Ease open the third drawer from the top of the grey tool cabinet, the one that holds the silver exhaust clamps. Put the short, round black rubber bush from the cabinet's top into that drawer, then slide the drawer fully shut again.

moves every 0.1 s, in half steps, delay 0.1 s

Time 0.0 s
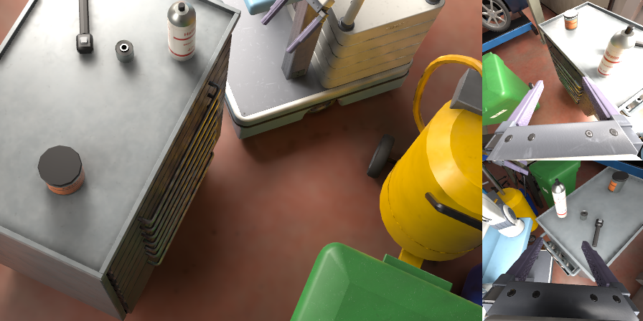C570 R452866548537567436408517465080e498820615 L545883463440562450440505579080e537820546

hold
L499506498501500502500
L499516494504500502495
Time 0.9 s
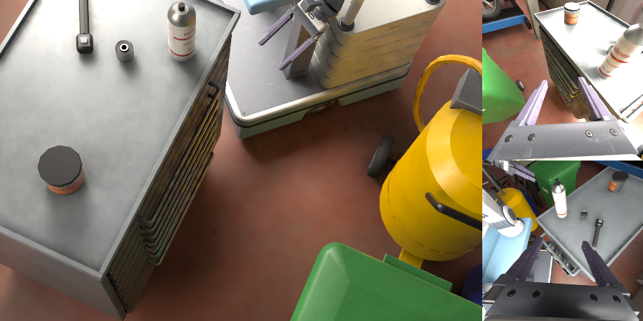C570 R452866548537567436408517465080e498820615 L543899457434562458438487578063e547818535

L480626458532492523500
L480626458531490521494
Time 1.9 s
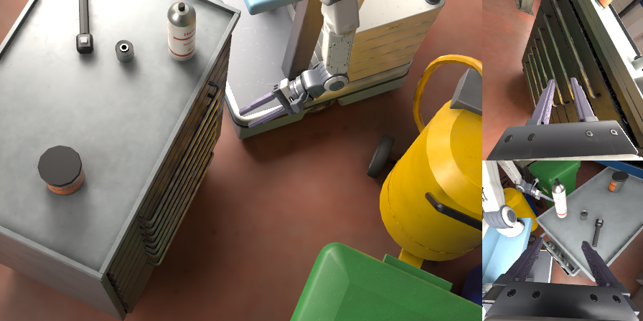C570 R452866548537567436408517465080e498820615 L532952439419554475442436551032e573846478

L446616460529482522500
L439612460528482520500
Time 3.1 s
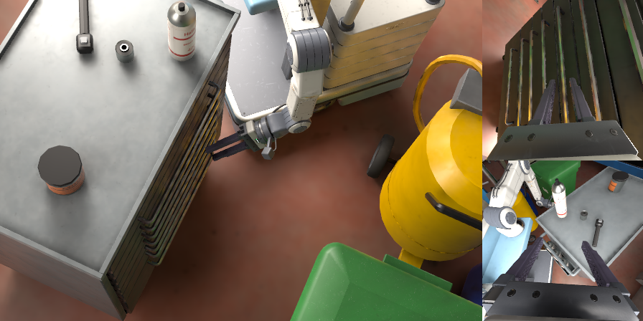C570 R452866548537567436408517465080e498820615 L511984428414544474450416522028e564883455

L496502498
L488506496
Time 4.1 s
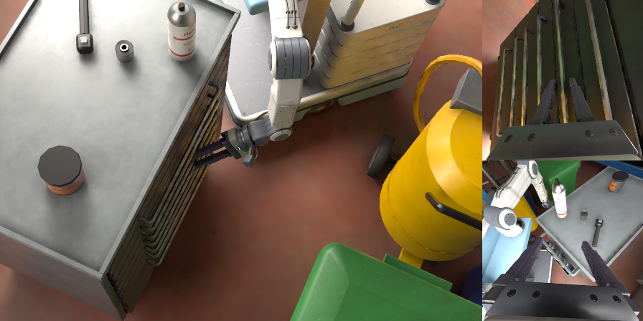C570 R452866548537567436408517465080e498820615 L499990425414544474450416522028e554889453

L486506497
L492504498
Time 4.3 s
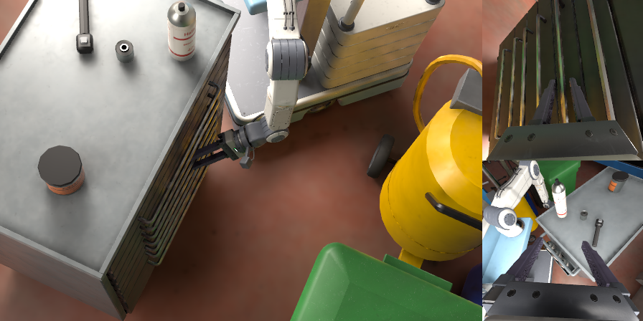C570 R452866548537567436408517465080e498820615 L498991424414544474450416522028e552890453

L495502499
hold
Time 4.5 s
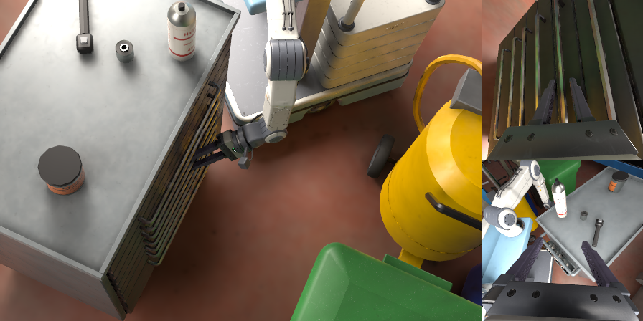C570 R452866548537567436408517465080e498820615 L497991424414544474450416522028e551890452

hold
L500500500500500500472
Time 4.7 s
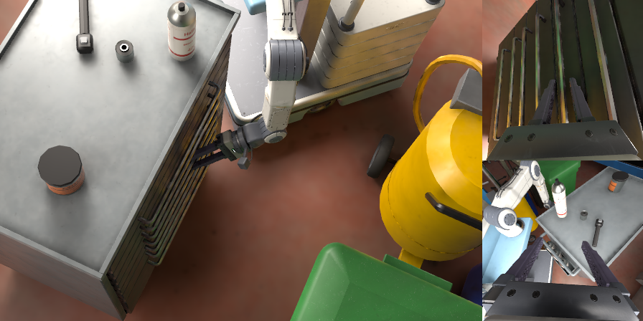C570 R452866548537567436408517465080e498820615 L496991424414544474450416522028e551890452

hold
hold
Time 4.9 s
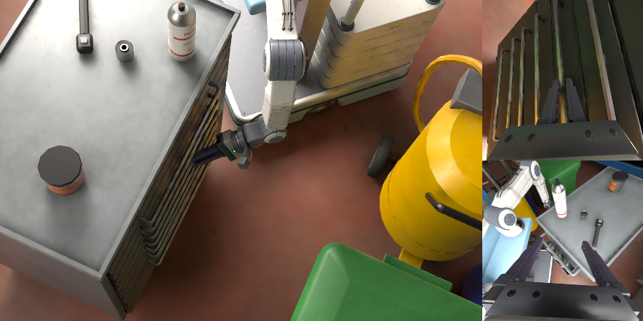C570 R452866548537567436408517465080e498820615 L496990424414544474451416522011e551890452

hold
hold
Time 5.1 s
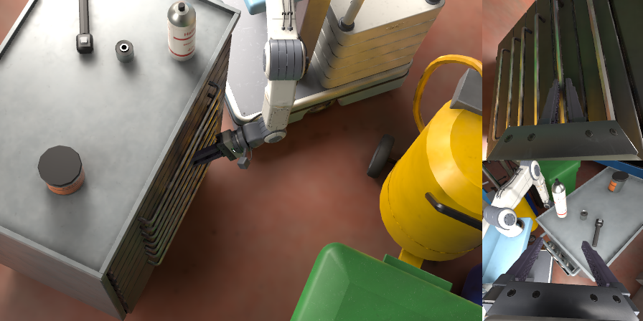C570 R452866548537567436408517465080e498820615 L496990424414544474450416522012e551890452

L504504500
L506504499
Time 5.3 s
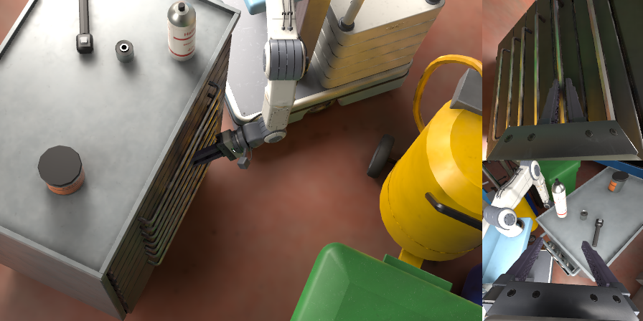C570 R452866548537567436408517465080e498820615 L496990424414544474450416522012e551890452

L511504496
L519504493
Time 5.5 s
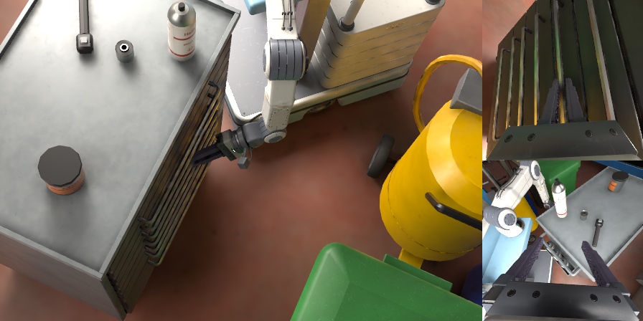C570 R452866548537567436408517465080e498820615 L496990424414544474450416522012e551890452

L531504486
L548504478
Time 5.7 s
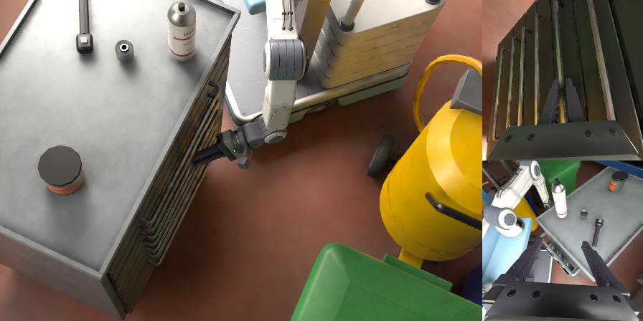C570 R452866548537567436408517465080e498820615 L496990424414544475451416522012e551890452

L572504468
L590504460
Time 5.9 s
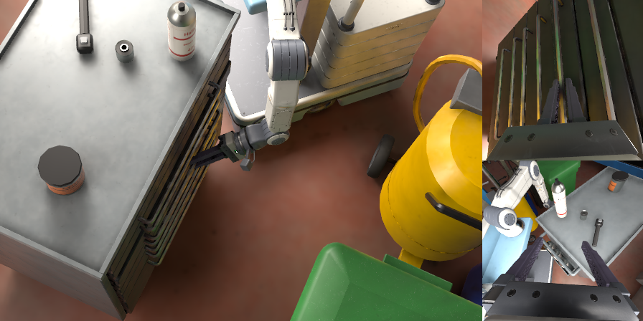C570 R452866549537567436408517465080e498820615 L499990423413544475451415522012e552891453

L594504458
R499500503 L589504461
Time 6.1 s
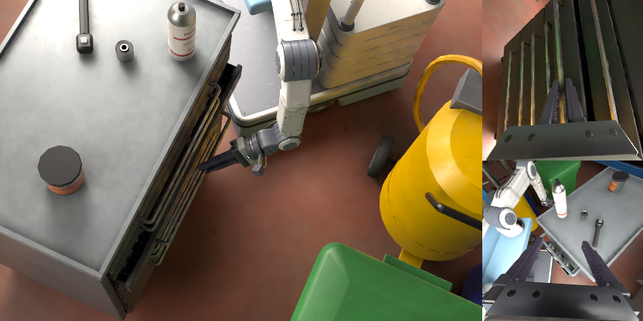C570 R452866548537567436408517465080e498820614 L507990419414544475451416522012e558891453

L589504461
L589504461
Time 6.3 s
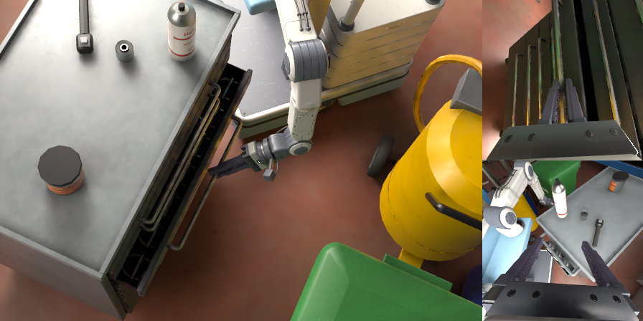C570 R452866548537567436408517465080e498820614 L514990416414544475451416522012e564892454

R500500500 L589504461
L590504460
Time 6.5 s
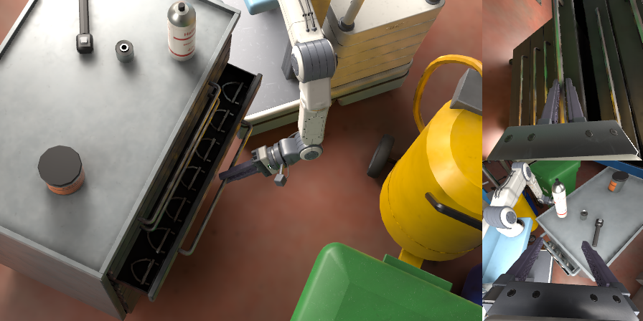C570 R452866549537567436408517465080e498820615 L521990413414544475451416522012e568894455

L590504460
L590504460
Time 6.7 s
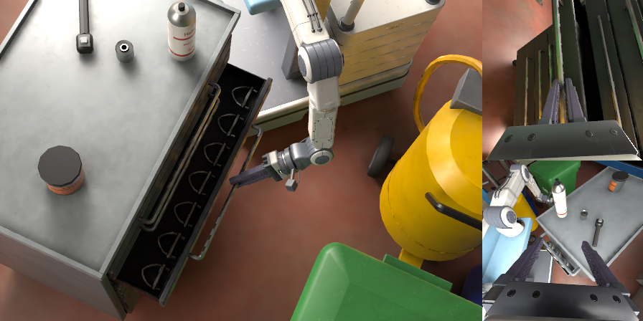C570 R452867548537567436408517465080e498820615 L529990409414544475451416522012e572896456

L588502461
L583502464
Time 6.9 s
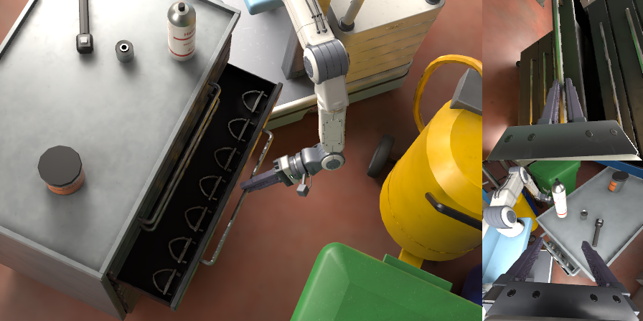C570 R452867548537567436408517465080e498820615 L536990406414544476451416522012e576899457

L574502467
L561502473
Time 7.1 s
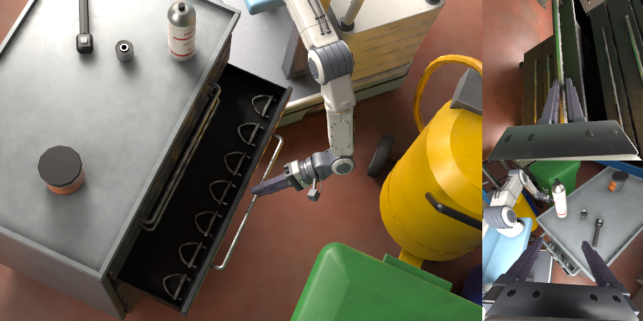C570 R452867548537567436408517465080e498820615 L542990403414544475451416522012e580902458

L544502480
L531502486
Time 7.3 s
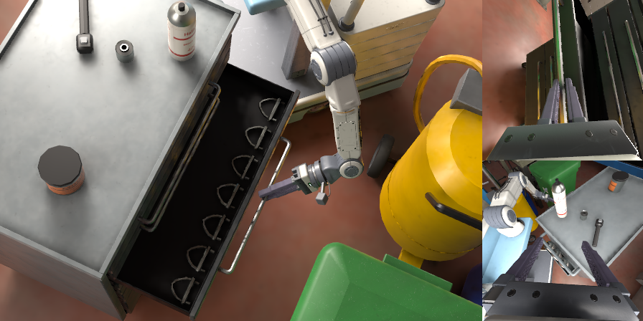C570 R452867548537567436408517465080e498820615 L547990401414544475451416522012e582905459

hold
L511502496
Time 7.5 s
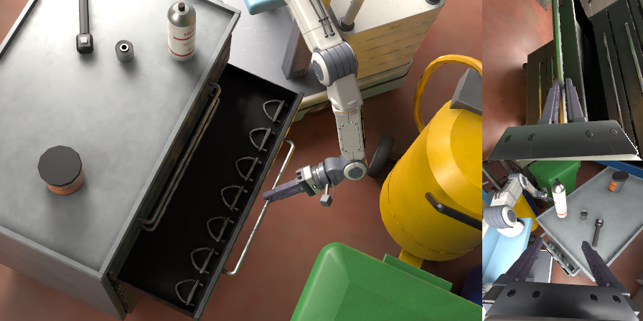C570 R452866548537567436408517465080e498820615 L549990400414544475451416522012e583907460

hold
hold
